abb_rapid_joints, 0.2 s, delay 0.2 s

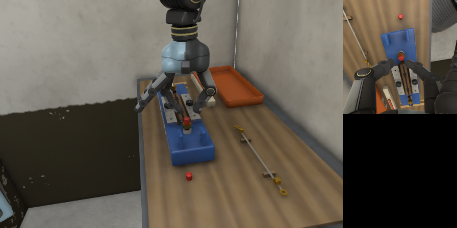R joints 22 24 13 119 -9 39 -134, 595 -109 152, 0 0 -100, -65 76 0, 25, tips 0 -25 176, 30 124 157, 0 23 178, -30 124 157. Torso joints 497. Camera 193 -495 455, 57 65 -50, 72 -69 -7
MoveAbsJ [22.3,23.7,13.1,118.7,-8.8,39.1,-133.6], vmax, fine, tool0;
g_MoveTo 24.8;
Set_thumb [0.0,-25.2,176.0];
Set_index [30.3,124.3,157.2];
Set_middle [0.0,22.9,178.1];
Set_ring [-30.3,124.3,157.2];
Set_torso [496.8];

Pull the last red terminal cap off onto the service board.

MoveAbsJ [22.3,24.0,13.2,119.1,-8.8,38.2,-133.5], vmax, fine, tool0;
g_MoveTo 24.9;
Set_thumb [0.0,-24.7,176.0];
Set_index [30.3,124.3,157.1];
Set_middle [0.0,23.9,178.0];
Set_ring [-30.3,124.3,157.1];
